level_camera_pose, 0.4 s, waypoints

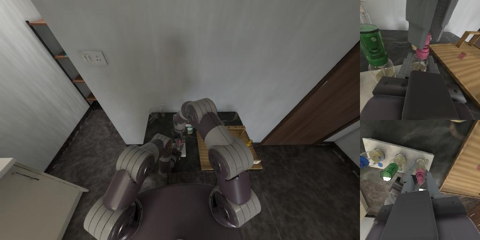R -2 727 450, 0 100 0, 91 0 41, 36. L -1 795 451, 41 18 89, 91 0 -42, 39. Base. Head -6 49. Camera 888, 0 75 66, 100 0 0
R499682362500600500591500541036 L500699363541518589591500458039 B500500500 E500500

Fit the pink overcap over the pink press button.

R500676362500600501591500541036 L500699363541518589591500458028
